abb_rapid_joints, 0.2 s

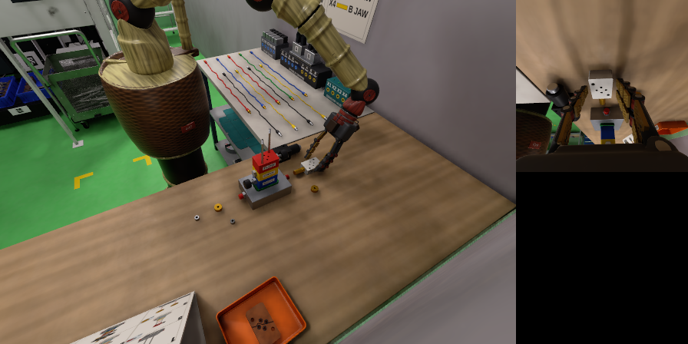R joints -31 61 28 43 -21 71 148, 644 258 38, -14 -48 -87, 96 -28 0, 60. Torso joints 330. Base. Camera 937 -314 650, -48 46 -74, 69 72 0
MoveAbsJ [-30.8,61.1,27.8,43.4,-20.7,71.5,148.1], vmax, fine, tool0;
g_MoveTo 60.5;
Set_torso [330.2];
Set_base [0.0,0.0,0.0];

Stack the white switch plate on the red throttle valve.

MoveAbsJ [-30.8,61.7,27.9,43.1,-20.8,70.9,148.2], vmax, fine, tool0;
g_MoveTo 35.1;
